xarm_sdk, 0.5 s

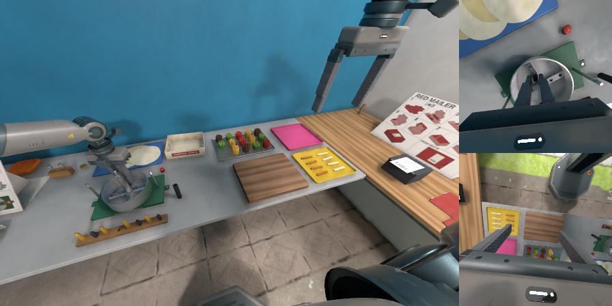R 442 -427 419, 0 0 -100, 0 100 0, 128. L 659 289 72, 0 0 -100, -25 -97 0, 20. Base. Camera 136 -24 599, 72 -21 -67, -28 -96 0
right.set_servo_cartesian([441.9, -426.6, 418.7, 179.9, -0.1, 180.0])
right.set_gripper_position(850)
left.set_servo_cartesian([658.8, 288.7, 71.9, 179.8, -0.1, -14.5])
left.set_gripper_position(130)
base.move(0.0, 0.0, 0.0)

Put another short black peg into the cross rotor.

right.set_servo_cartesian([441.6, -426.9, 418.8, 179.9, -0.1, 180.0])
left.set_servo_cartesian([657.7, 288.2, 180.5, 179.8, -0.2, -15.0])
base.move(0.0, 0.1, 0.0)
